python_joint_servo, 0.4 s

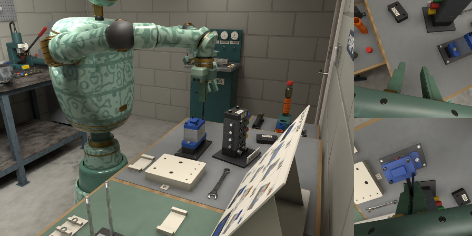R joints 110 9 -106 67 138 -100 92, 554 -45 199, 0 0 -100, 12 99 0, 5. L joints 106 55 -106 119 -127 59 24, 516 173 176, 48 -32 -82, -54 -84 0, 30. Torso joints 351. Base. Camera 908 -1000 506, -41 84 -35, 90 43 0
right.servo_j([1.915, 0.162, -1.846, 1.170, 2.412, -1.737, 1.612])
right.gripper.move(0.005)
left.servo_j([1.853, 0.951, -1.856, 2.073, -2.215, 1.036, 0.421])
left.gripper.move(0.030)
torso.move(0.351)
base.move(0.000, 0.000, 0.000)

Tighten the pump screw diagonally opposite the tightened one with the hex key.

right.servo_j([1.815, 0.189, -1.663, 1.174, 2.323, -1.888, 0.787])
right.gripper.move(0.000)
left.servo_j([1.854, 0.952, -1.855, 2.073, -2.213, 1.037, 0.420])
base.move(0.000, 0.000, 0.001)
